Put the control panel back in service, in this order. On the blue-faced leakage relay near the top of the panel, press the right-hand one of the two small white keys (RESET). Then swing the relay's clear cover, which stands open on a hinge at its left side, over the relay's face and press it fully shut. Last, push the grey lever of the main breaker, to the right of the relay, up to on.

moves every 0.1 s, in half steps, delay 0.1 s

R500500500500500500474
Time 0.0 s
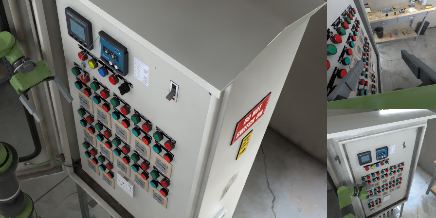C550 R436762462563550440435492425104

R505496496500498497500
R513488491501494494460
R519478486501490492460
R524472482500488490460
R528468480501486487460
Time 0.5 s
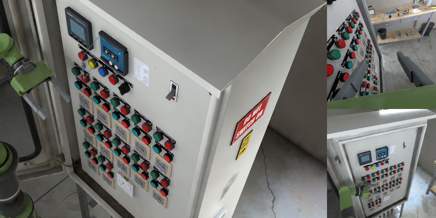C550 R440758459569547445439496421067

R531464478499486486460
R534460478498484484460
R533458481500484483462
R534456483500484483500
R537454486499484481500
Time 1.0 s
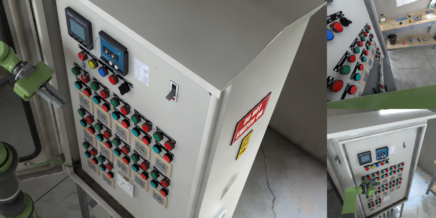C550 R448749454581537455450503414002

R539456489499484481500
R543454491499482481500
R548454495498480480500
R554454500498480480500
R558458502499478478500
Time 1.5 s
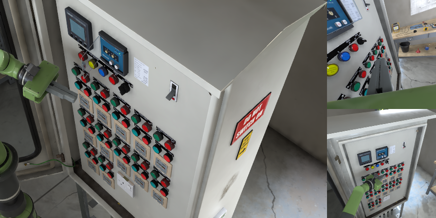C550 R461736451593520470467510406000

R560460504499476478500
R554462503498476477500
R550462501498476474500
R543464498497476472500
R536468496497476472500
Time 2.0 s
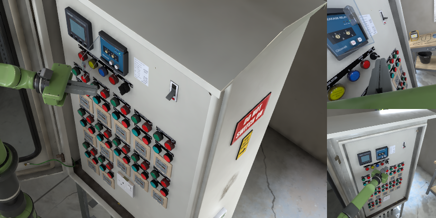C550 R475727452599501489489514402000

R526470496497476472500
R516472495498476470500
R509474496498476470500
R501478494498476470500
R493480497498478470500
